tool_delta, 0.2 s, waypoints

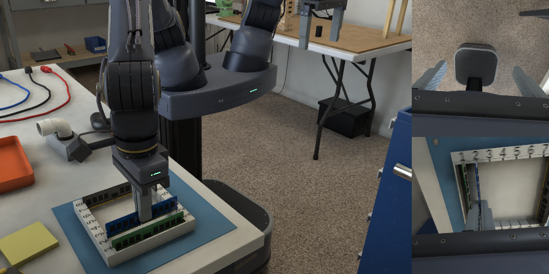R -106 406 512, -1 100 0, -57 -1 82, 2. L 267 206 898, 0 100 0, -77 0 -64, 110. Camera 460, 0 46 89, 100 0 0

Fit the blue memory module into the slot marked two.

R500500502501500500498 L500500500500500500500
